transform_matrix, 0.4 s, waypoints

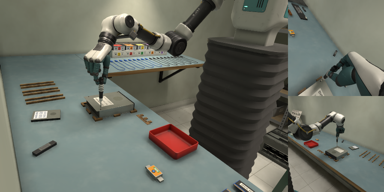R 582 -286 959, 5 8 -100, 93 37 8, 0, tips 28 39 123, 16 60 125, 7 44 63, -10 41 57, -20 38 54. Base. Camera 978 338 1226, -66 -64 -40, -72 68 9
matrix: -0.371 0.927 0.048 0.582 0.927 0.366 0.084 -0.286 0.060 0.075 -0.995 0.959; gripper: 0.000; thumb: 0.028 0.039 0.123; index: 0.016 0.060 0.125; middle: 0.007 0.044 0.063; ring: -0.010 0.041 0.057; little: -0.020 0.038 0.054
base: 0.000 0.000 0.000

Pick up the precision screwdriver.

matrix: -0.707 0.707 -0.002 0.582 0.704 0.704 0.095 -0.285 0.069 0.066 -0.995 0.954; thumb: 0.020 0.064 0.112; index: 0.021 0.033 0.112; middle: 0.007 0.044 0.064; little: -0.019 0.038 0.054
